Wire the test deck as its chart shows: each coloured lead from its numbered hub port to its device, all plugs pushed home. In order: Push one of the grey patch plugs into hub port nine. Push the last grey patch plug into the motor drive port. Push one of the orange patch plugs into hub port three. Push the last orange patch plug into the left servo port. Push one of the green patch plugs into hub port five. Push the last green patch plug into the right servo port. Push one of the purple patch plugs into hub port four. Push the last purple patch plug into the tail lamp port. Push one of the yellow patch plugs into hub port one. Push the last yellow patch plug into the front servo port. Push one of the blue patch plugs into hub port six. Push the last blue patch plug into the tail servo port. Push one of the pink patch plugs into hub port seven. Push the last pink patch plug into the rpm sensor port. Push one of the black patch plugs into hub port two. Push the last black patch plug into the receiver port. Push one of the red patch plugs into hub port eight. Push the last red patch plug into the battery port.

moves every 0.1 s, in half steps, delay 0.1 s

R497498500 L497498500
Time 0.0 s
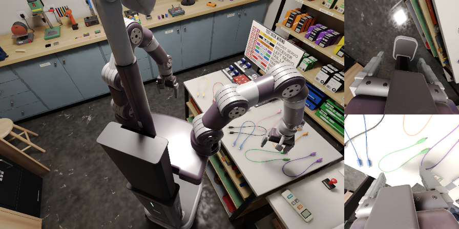C551 R615718359500600500592500461094e581600356 L483691441500600501592500461094e457579408

B500501499
B499502495
B498505490
L497500498 B497508486
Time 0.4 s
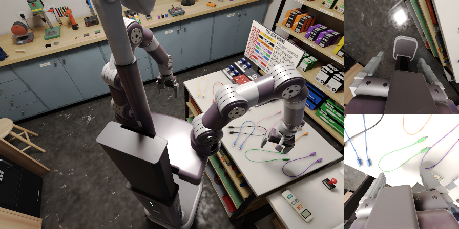C551 R615718358500600500591500460094e580600355 L483691442500600501592500460094e457579408

B496510481
B495512476
B495515471
B494517466
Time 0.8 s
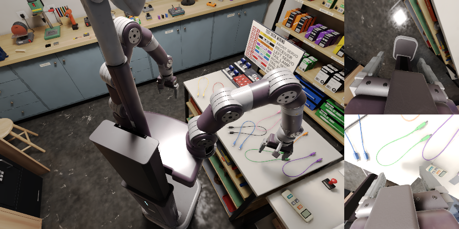C551 R610718350500600500589500454094e576600349 L484692441500600501589500455094e455579409

B493519462
B493522458
B492525453
B491526449
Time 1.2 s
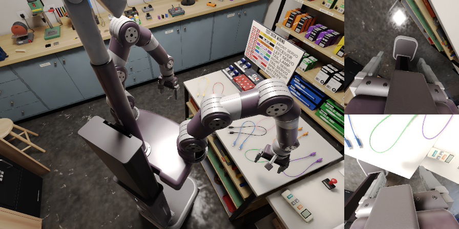C551 R599718335500600500583500444094e566600339 L485692440500600501583500444094e453579412

B490528445
B490530442
B489532438
B489534435
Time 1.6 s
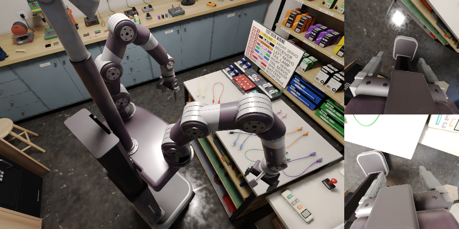C551 R581718316500600500572500431094e550600326 L486692439500600501573500431094e450579417

B489536432
B488537428
B487539425
B487540423
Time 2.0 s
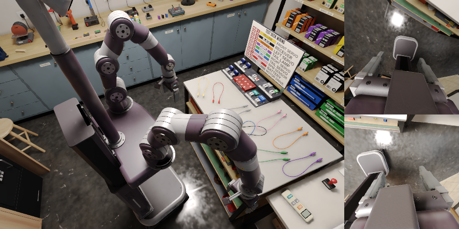C551 R555718297500600500556500417094e527600314 L488692437500600500557500418094e448579423

B487541421
B487542419
R499498502 B487543417
B487544416
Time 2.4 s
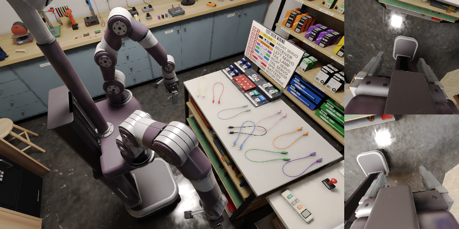C551 R520718282500600500535500406094e498600306 L488691435500600501535500406094e447579430

B486545414
B486545414
B486545414
B486546413
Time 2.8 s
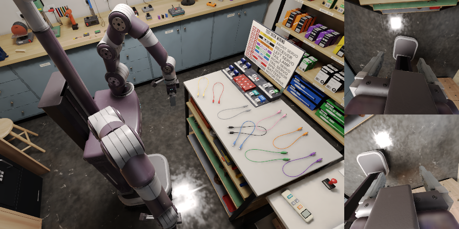C551 R480718277500600500509500400094e465600305 L489691432501600500510500401094e447579438

B486546412
B487545413
B487545413
B486545414
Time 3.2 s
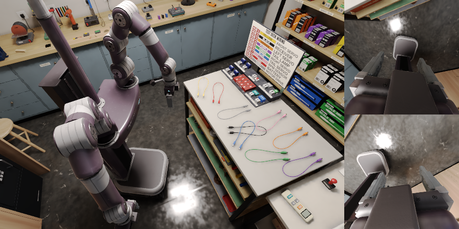C551 R440718282500600500483500401094e432600313 L489691429501600500484500401094e450579446

B486544416
B486545415
B487543418
B487542420
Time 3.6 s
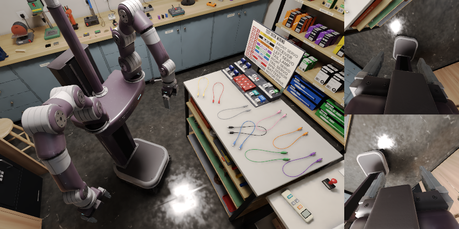C551 R407718294500600500461500408094e403600329 L488691427501600500462500408094e455579453

B487541421
B488539424
B488539425
B488537429
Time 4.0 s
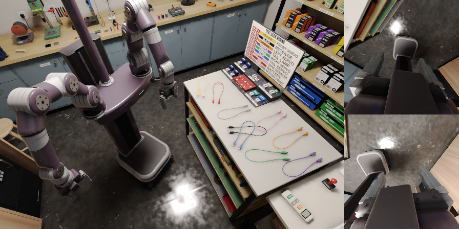C551 R373718318500600500438500421094e381600349 L486691425501600500439500421094e460579458

B489535432
B489533436
B489531439
B490530442
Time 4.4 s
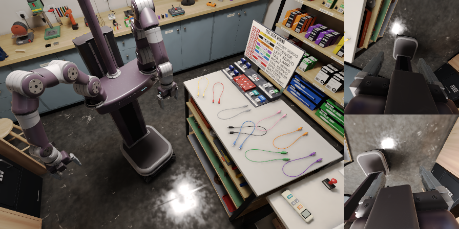C551 R353718341500600500424500435094e366600371 L485692423501600500424500435094e466579461

B491528446
B491526450
B492524454
B493522458
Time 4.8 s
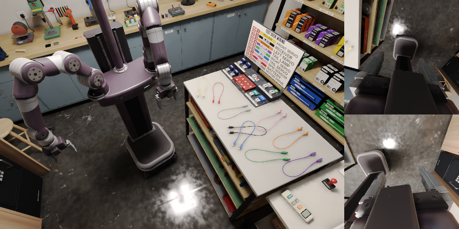C551 R340718362500600500414500448094e358600390 L484692422501600500415500448094e471579462

B493519463
B494517467
B495514472
B495512476
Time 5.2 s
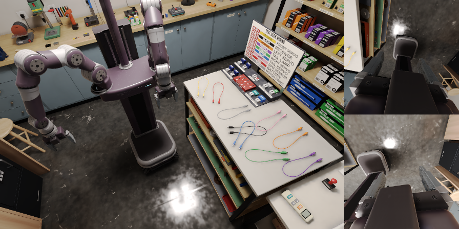C551 R333718378500600500409500458094e354600404 L483692422500600500410500457094e475579463

B496509482
B498507486
B499505491
hold
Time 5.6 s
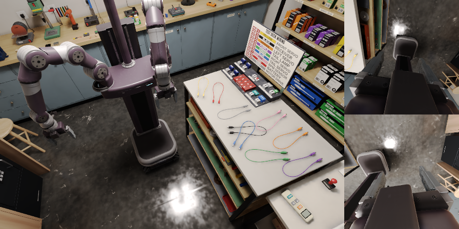C551 R331718385500600500407500463094e352600412 L482691422500600499408500462094e477579463

hold
hold
hold
hold
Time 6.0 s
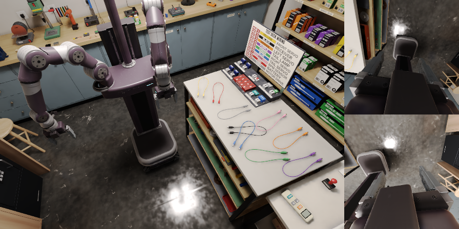C551 R331718385500600500407500463094e352600413 L482692421500600500407500462094e477579463

hold
L525500507500496500460
L551502512498490499460
L579502518497482498467
L600502521496474495500
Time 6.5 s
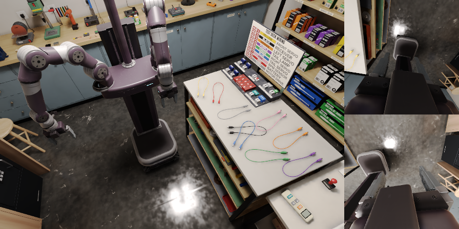C551 R331718385500600500407500463094e352600413 L487692422501600499409500459054e479579464

L610504524498466493500
L610506524498462493500
L610504521496458492500
L611504523495456491500
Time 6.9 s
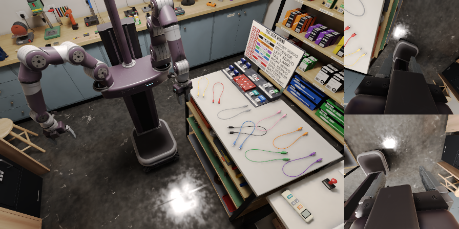C551 R331718385500600500407500463094e352600413 L509693427503600497421501439046e488580465

L610504524496454489500
L609504526497452490500
L608504523497452490500
L608504523497452490500
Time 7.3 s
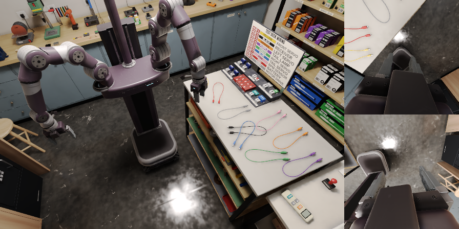C551 R331718385500600500407500463094e352600413 L532694432510599496445502416046e498583466

L608504523497454490500
L608504523495456491500
L610504524496460492500
L612504526496464492500
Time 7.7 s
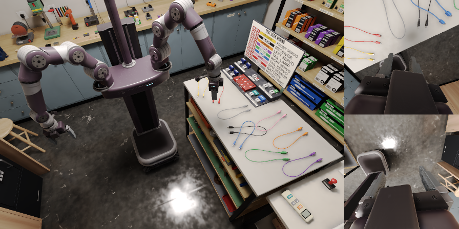C551 R331718385500600500407500463094e352600413 L555695437516599498477502403046e509587466

L601504523498470493500
L587502519499478494500
L563500513499486494500
L538500509
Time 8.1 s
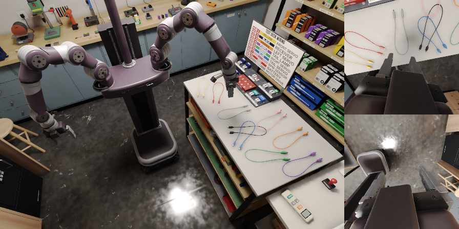C551 R331718385500600500407500463094e352600413 L576696442519598500499500400046e520594466

L520500507500498497500
hold
hold
hold
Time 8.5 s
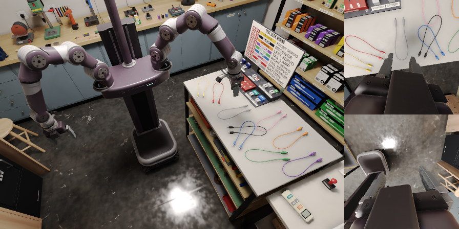C551 R331718385500600500407500463094e352600413 L582696443520598501502500400046e523596467

hold
hold
L499496502
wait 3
L510510503506512499500
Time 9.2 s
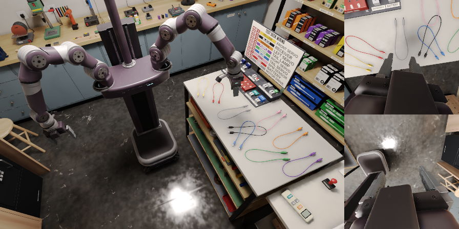C551 R331718385500600500407500463094e352600413 L582696443521598501502500400046e522596467

L522520504514526498500
L529528505525542497500
L529530505531554496500
L529530505534560496500
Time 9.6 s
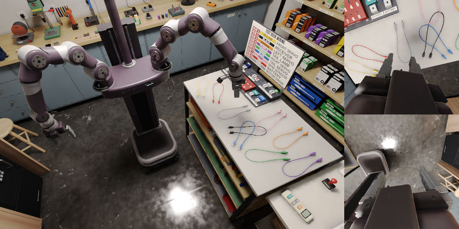C551 R331718386500600500407500463094e352600413 L585699444522597507484511402046e526600464

L526526505535560497500
L525524504537560498500
L525522504537562498500
L523522503536562500500
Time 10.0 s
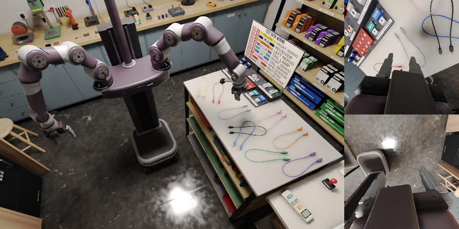C551 R331718385500600500407500463094e352600413 L592706444529593521445534424046e529607458

L520522503537562501500
L522520504538560499500
L519520505537560501500
L520520503539560502500
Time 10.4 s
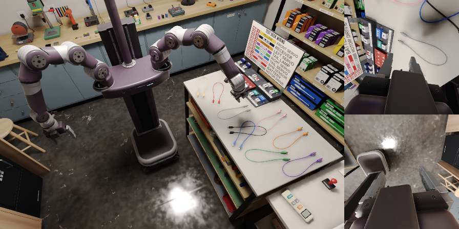C551 R331718385500600500407500463094e352600413 L597711445540586531419549468046e531614454

L522520504539560502500
L522520504539560502500
L520520503540558501500
L520522503542558502500
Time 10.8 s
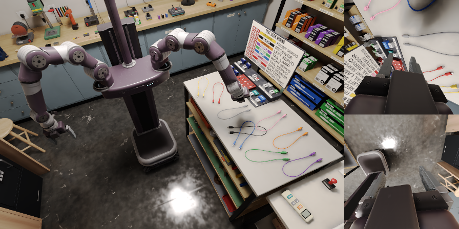C551 R331718385500600500407500463094e352600413 L602715445552578534414548520046e532620451

L520522503542558502500
L522524504542558502500
L523524503542558502500
L526528502542556502500
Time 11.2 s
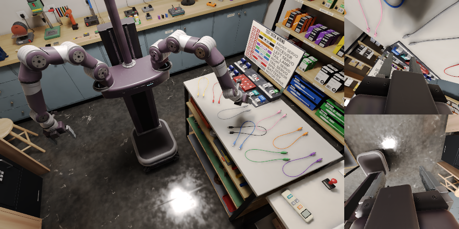C551 R331718385500600500407500463094e352600413 L606720446564569533432532566046e534626450

L525534504540554501500
L522540504536548500500
L519542502526536500500
L510542503516520499500
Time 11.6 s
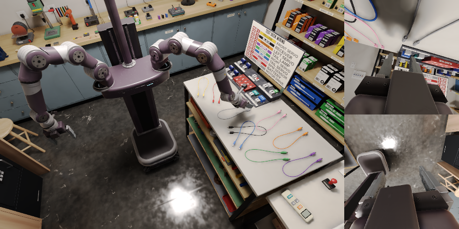C551 R331718385500600500407500463094e352600413 L612728446575562525463506593046e536635451

L503534502506508499500
L499518502
L499506502
hold
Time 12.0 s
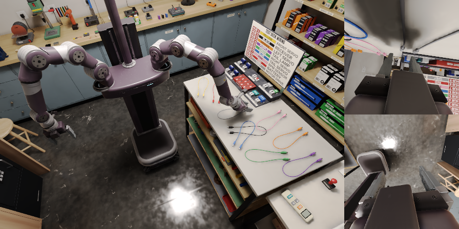C551 R331718385500600500407500463094e352600413 L613735446577560523472499596046e538642451

hold
L502500501498500499480
L504504501
L504506501
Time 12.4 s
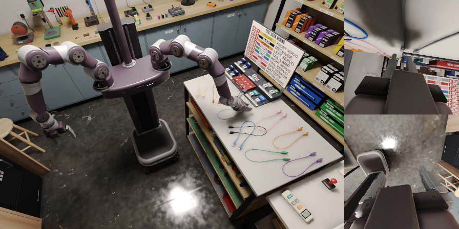C551 R331718385500600500407500463094e352600413 L614735446577560522472500596026e538642451

L503508502
L502510501
L500510500
L499510502
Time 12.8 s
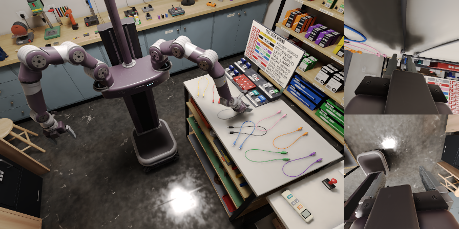C551 R331718385500600500407500463094e352600413 L615738446577560522472500596026e538645451

L498510503
L499510502
L500510500
L499510502
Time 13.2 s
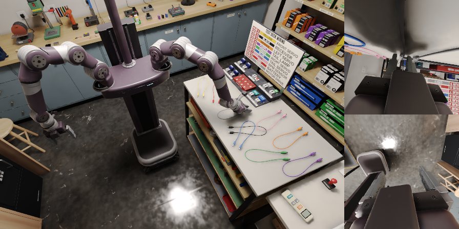C551 R331718385500600500407500463094e352600413 L614740446577560522472500596026e538647451

L499510502
L499498502
hold
hold
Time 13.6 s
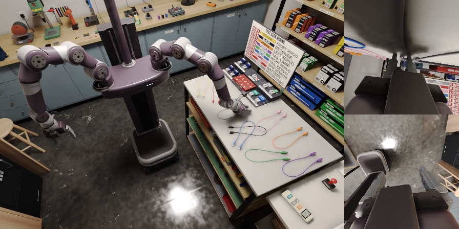C551 R331718385500600500407500463094e352600413 L614741445577560522472500596026e538648451

hold
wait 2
L499498502500502500474
hold
hold
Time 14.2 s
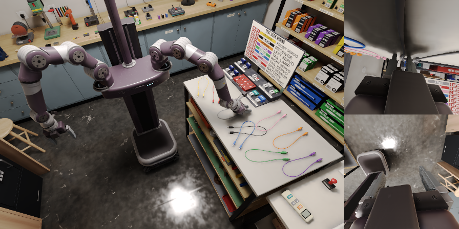C551 R331718385500600500407500463094e352600413 L614741445577560522473500596024e538648451

hold
hold
L499494502
L499472502497498500500
L499444502496496499500
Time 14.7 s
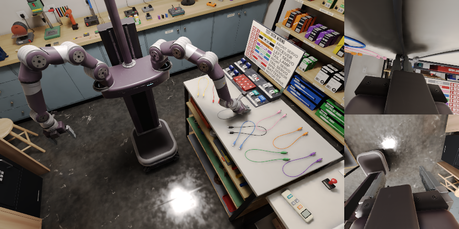C551 R331718385500600500407500463094e352600413 L614740445577560522473500596010e538647451

L493412500490492500500
L485388496483488499500
L478378496474484498500
L469378494470480497500
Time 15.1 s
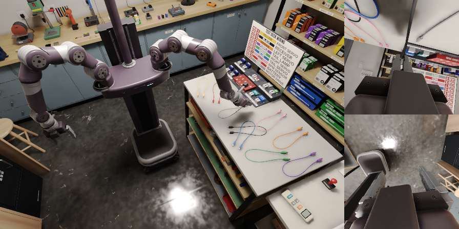C551 R331718386500600500407500463094e352600413 L612720445577561520467511594010e536631452

L465380493464476498500
L465382490461474498500
L465384490458472498500
L466386492458472498500
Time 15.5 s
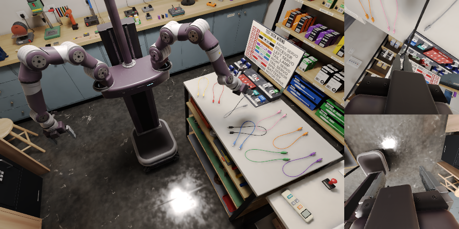C551 R331718385500600500407500463094e352600413 L604695443576564515453536580010e525608457

L471384492456470499500
L472386494454468500500
L479390494454466500500
L484388495454466500500
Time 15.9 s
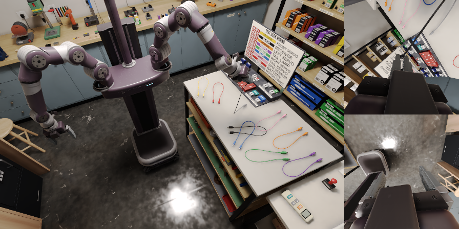C551 R331718385500600500407500463094e352600413 L598671441574566510439560552010e513591464

L490390497456466501500
L494390498455466503500
L494390495455464503500
L487394487455464503500
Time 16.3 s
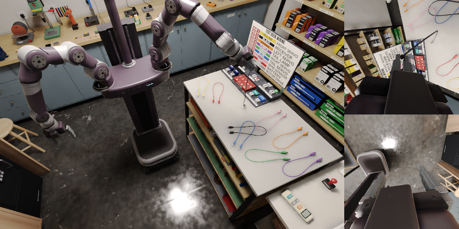C551 R331718385500600500407500463094e352600413 L595647440572569506431571513010e503581471

L468414466455462503500
L452446451455462503500
L453504456458464505500
L467558477460466507500
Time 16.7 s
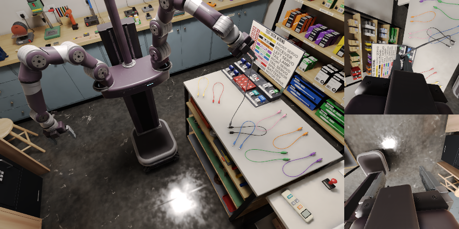C551 R331718386500600500407500463094e352600413 L589633434570571503432569475010e496577474

L491586505460464507500
L511594531460464507500
L525590552462464506500
L533588566464462508500
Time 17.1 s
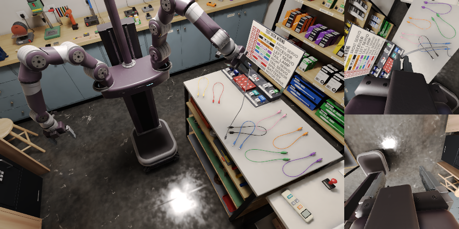C551 R331718385500600500407500463094e352600413 L587651434567574499443551436010e498579472

L538582572464464508500
L541578577467464507500
L544576584470464507500
L546572588470464507500
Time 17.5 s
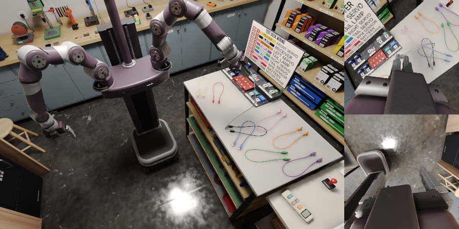C551 R331718385500600500407500463094e352600413 L595669450563577497462528412010e507584475

L547570589472468506500
L549572591475470506500
L549572591479472504500
L550574592485476503500
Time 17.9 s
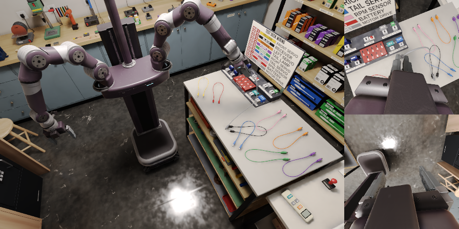C551 R331718386500600500407500463094e352600413 L605685468560580495483507402010e519592481

L550578589489484501500
L548582585494492501500
L544590577
L537594567
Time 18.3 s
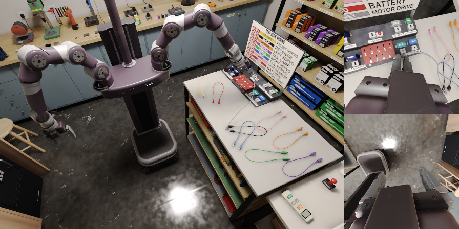C551 R331718386500600500407500463094e352600413 L615704487559581495493500400010e533604489

L528590552
L519580537
L512558524
L507536513
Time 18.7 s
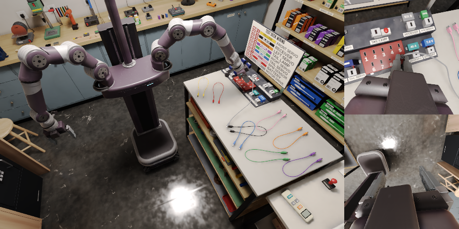C551 R331717386500600500407500463094e352600413 L620723496559581496493500400010e541622495

L505514506
L500502503
L499498502
hold
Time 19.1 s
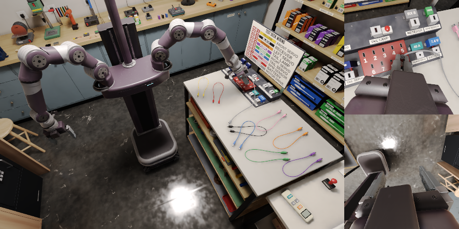C551 R331718386500600500407500463094e352600413 L620727497559581496493500400010e542627496

hold
L500498500498500499500
L499502502
L496508505501500498500
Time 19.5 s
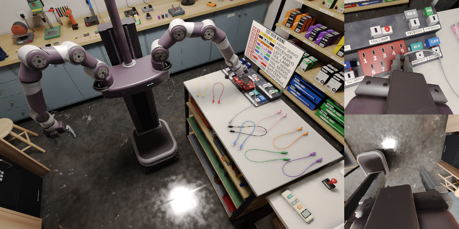C551 R331718386500600500407500463094e352600413 L621727497560580495493500400010e542627496

L496514505
L499520502
L499524502
L500524500
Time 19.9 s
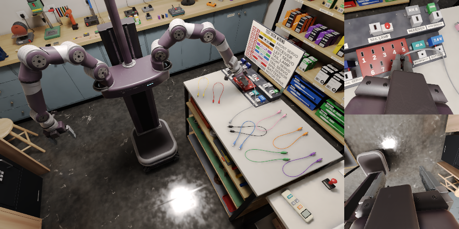C551 R331718386500600500407500463094e352600413 L620731498560580496493501400010e542631496

L499522502
L499520502
L499518502
L499520502500498503500
